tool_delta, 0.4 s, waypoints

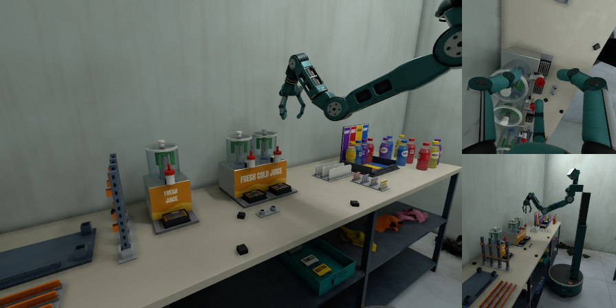R 280 83 1053, 0 100 2, 20 2 -98, 70, tips 0 -43 152, 37 22 152, -37 22 152. Base. Camera 452, -1 24 97, 100 4 0

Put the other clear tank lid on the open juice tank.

R540510508498499494501t500500500i501500500m500500500 B500500500
